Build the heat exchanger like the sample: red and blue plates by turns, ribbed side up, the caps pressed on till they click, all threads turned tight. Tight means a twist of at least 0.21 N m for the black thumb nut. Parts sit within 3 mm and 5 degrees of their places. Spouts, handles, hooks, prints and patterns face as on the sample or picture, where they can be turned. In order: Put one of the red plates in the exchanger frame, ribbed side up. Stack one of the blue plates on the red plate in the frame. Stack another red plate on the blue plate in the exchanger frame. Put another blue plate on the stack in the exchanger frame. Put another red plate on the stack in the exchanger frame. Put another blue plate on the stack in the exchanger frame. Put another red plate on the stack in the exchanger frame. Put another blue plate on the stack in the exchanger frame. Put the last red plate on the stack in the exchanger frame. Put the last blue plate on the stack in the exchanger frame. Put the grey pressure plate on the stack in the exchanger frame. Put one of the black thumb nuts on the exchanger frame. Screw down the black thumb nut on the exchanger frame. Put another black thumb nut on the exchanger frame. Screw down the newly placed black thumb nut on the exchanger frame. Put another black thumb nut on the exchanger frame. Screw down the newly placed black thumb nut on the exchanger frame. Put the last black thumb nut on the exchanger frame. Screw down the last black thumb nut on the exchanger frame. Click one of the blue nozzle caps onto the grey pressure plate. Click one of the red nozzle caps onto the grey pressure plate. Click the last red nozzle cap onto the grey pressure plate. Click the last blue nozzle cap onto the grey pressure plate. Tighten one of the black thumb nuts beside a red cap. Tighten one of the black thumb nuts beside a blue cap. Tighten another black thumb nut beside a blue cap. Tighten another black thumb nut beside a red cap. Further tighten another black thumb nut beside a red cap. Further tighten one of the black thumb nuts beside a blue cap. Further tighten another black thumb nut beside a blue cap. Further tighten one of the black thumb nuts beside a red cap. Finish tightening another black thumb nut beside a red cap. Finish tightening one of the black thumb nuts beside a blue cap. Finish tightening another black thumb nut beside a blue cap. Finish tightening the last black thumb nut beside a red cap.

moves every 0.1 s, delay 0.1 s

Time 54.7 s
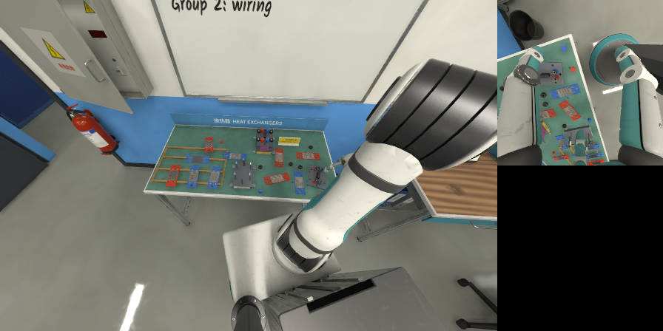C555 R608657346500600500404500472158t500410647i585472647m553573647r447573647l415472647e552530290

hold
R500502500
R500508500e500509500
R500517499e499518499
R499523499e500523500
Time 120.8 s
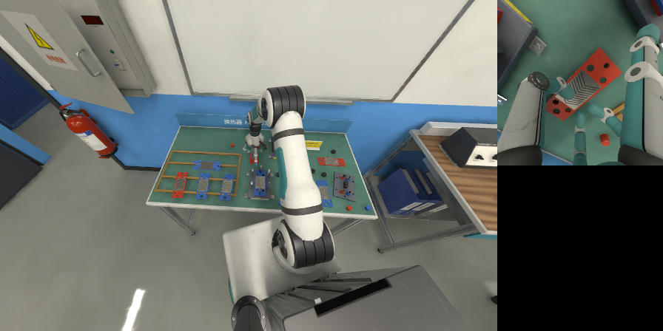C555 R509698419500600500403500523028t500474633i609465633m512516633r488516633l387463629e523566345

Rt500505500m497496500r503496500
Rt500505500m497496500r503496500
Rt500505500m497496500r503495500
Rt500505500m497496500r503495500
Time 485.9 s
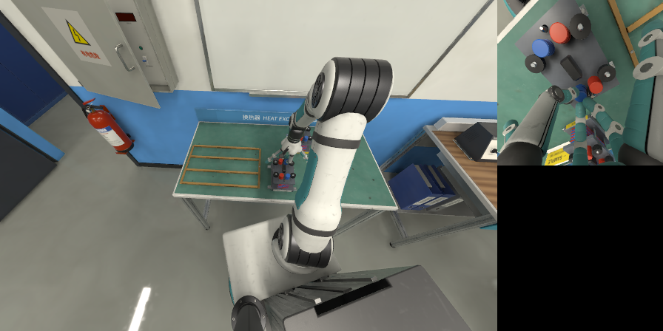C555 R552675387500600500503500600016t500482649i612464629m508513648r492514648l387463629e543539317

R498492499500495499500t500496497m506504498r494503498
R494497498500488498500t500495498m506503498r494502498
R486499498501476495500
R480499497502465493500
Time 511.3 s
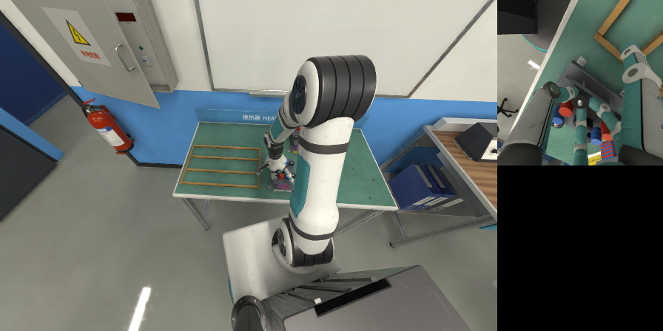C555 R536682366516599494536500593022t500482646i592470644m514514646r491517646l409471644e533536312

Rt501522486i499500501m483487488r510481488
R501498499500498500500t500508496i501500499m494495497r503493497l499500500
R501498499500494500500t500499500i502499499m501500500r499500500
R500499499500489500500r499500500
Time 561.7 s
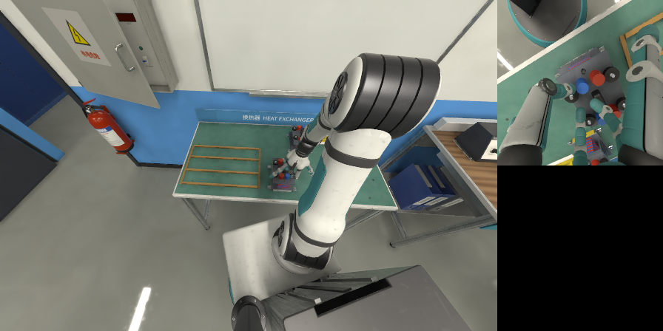C555 R552674365492600499491500600034t500475647i610464632m515520647r486521647l391465633e543533303

R473499500503485489500i503499497
R474499500503485489500m500501500
R478500499503487491500
R483501500503490494500i504499496l496498496
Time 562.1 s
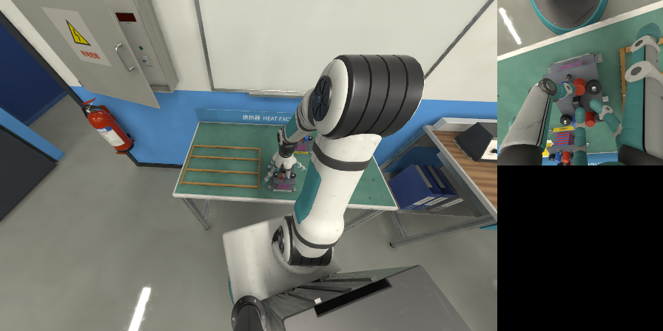C555 R541674365510599503468500595034t500475647i610464632m515520646r486520646l392465633e537532300

R490504500502494497500i503499497
R496507499500498498500
R500506499
Rl496499496
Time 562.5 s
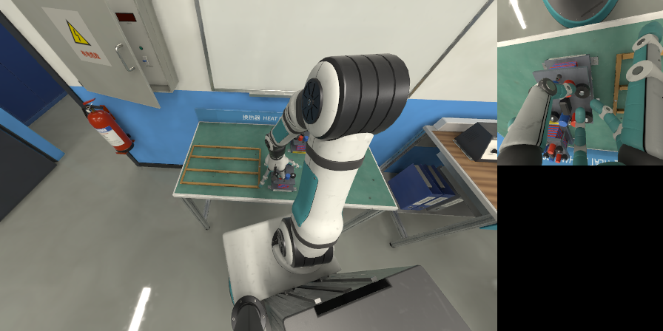C555 R536676366516598507459500591035t500475647i611464631m515521647r486520646l391464633e534532301

hold
hold
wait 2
R501500500
R502500500
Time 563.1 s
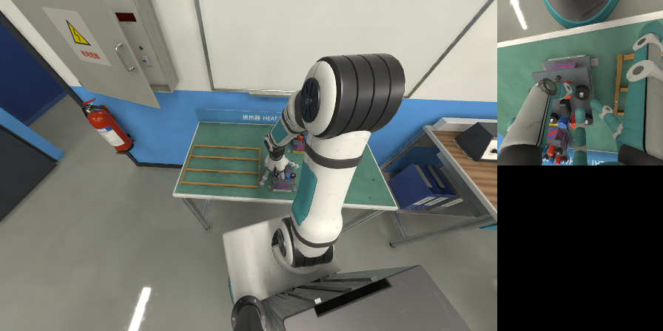C555 R536676365516598507459500591035t500475647i611464631m515521647r486520646l391464632e534532302

hold
R501499500
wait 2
R500503499
R500508499
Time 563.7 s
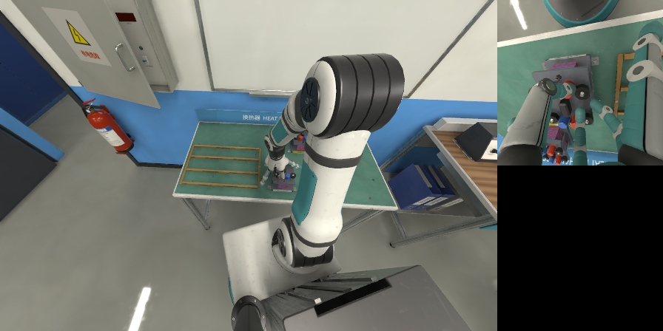C555 R536676366516598507459500591035t500475647i611464631m515521647r486520646l391464632e534532302

R500510499
R501509500m500499500
R501507500
R501504499t500501500i501500498r500499500
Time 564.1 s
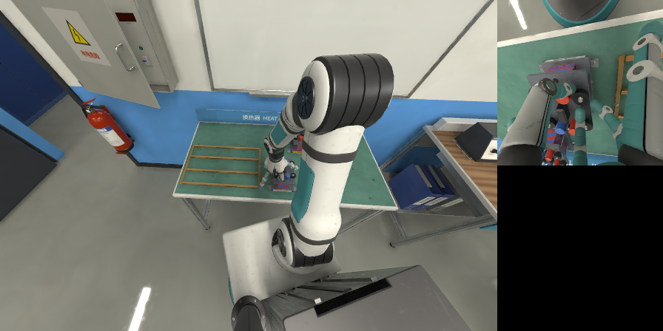C555 R536680366516598507459500591035t500475647i611464631m515521647r486520646l391464632e533534306

R501501499t500505500m497497500r502496500
Rm497496500
Rt500505500m497496500r503496500
Rt500505500m497496500r503496500
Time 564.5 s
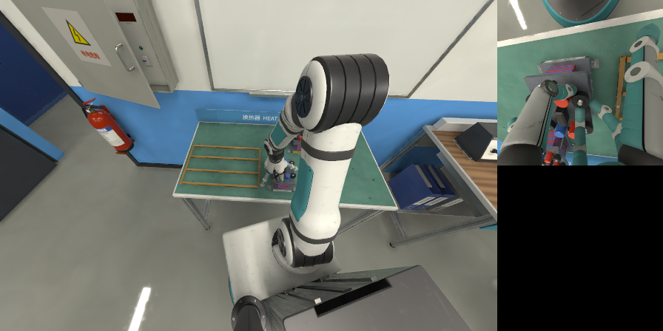C555 R536682366516598507459500591029t500478647i609465633m514518647r487518647l391464632e533534307

Rt500503499m498497499r502498499
Rt500514492i502499498m492489493r508490493l499500499
Rt500522486i499500501m488483488r512484488l502501502
Rt500521487i496501503l505502504
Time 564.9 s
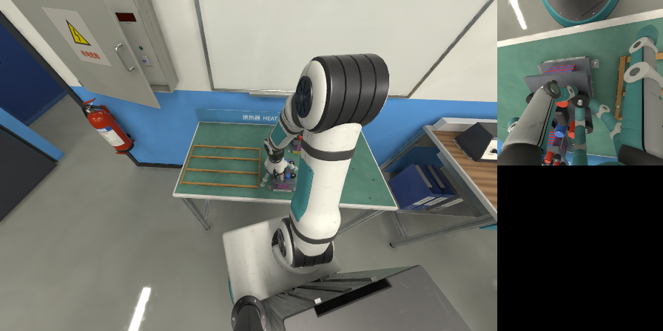C555 R536682366516598507459500591024t500481647i608465633m512517647r488516646l391465633e533534307

Rt500521487i495502504m488483488r511484489l505502504
Ri495502504l505502504
R500499499501501500500i494502504l506502504
R500499499501503500500
R500499500500508500500t500522486i496501503m487483488r512483489
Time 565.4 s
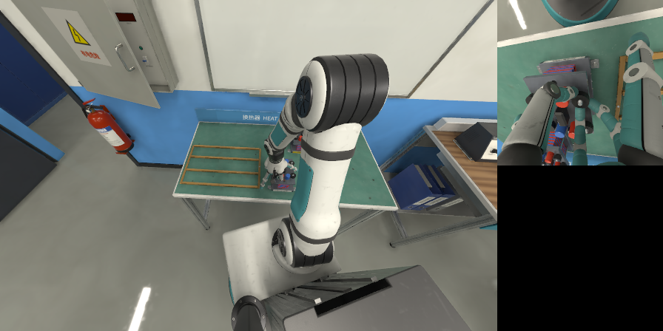C555 R536682366516598507460500592023t500481646i601467639m512516646r488516646l399468639e533534307

R500499500500514500500t500525484i495501503m485481486r513481487l504501502
R500499500500518500500t500527481m483479484r514479485l505501503
R500499500500520500500t500528480i499500500m482479483r514477483l505501503
R500499500500519500500i499501500r512477484l504501502
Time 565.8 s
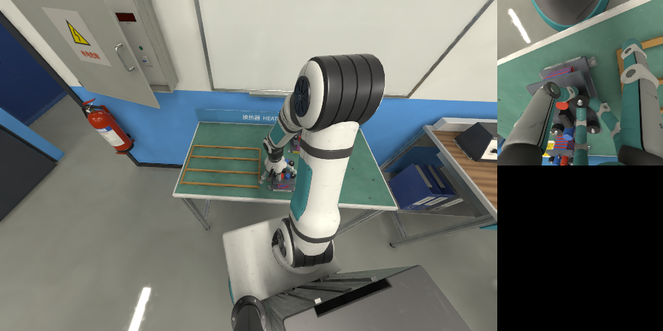C555 R536682366517598503480500598022t500481646i595469643m514514646r491517646l405469642e533535308

R500499500500516500500i498501501m479482483r511476484
R500499500500511500500i496502502r509475484
R500499500500507501500i496501502m477484483r508474484l502501501
R500499500500505501500
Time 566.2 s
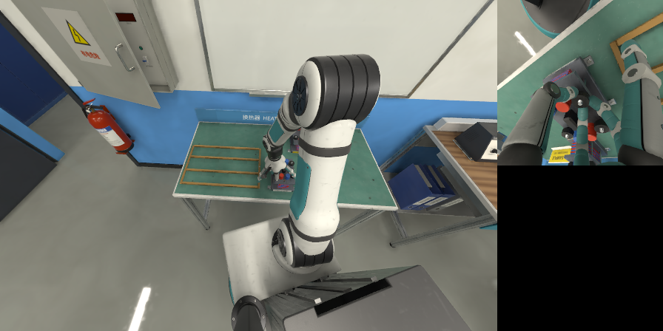C555 R536682366518598500500500600023t500482646i593470643m516512646r493518646l408470644e532535310

Rt501528480i497501501m476485484r507473484l503501501
hold
Rt501528480i498501501m477487485r507472483
R502499499501500500500t501525484m481488488r508476486
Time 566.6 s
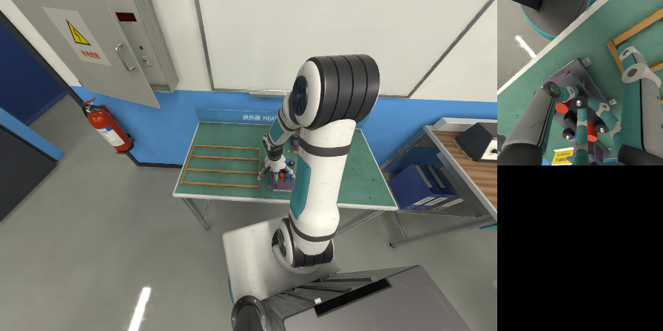C555 R536682366517599499503500600022t500482646i589471645m514512645r491518646l411471645e533535310

R502499499501498500500t500511494m492495496r504489495
R503499499500495500500t500499500i501500500m501500500r501500500
R503499499500490500500
R502499499500487500500m500500499r500501500
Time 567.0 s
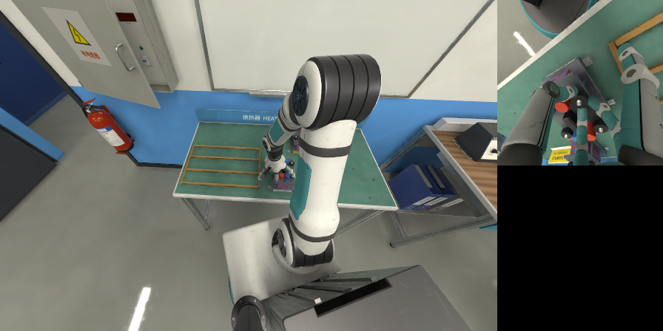C555 R536682366517598501497500600025t500479647i590471645m516513646r491519647l411471645e533535310

R502497499500490500500t500500499m499501499r499501499
R501494499t500499499m500501499r498502499
R501489499500499500500t500494499i505498497m502505499r496504499l494498497
R501485499t500498500i511496493m499504500r497500501l489496494
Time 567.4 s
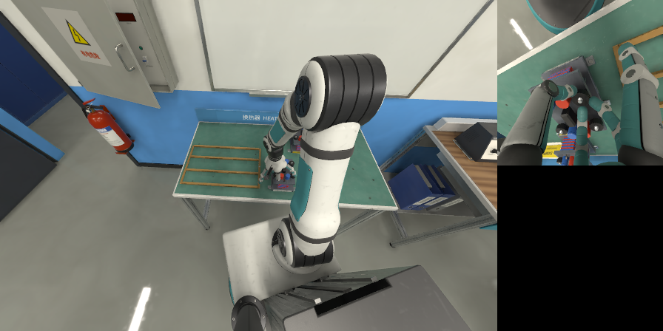C555 R536680366517598503486500599028t500478646i590471645m516515646r490521646l411471645e533534308

R501472498500500501500t500496501i512496493m500506501r496501501l488496493
R501458497500500502500t500495501i513496491m502507501r495503501l487496492
R501451494499500505500t500491500i511496491m504509501r493506500l489496492
R501453491498500508500t500489500i509497492m506510500r492508500l490497492
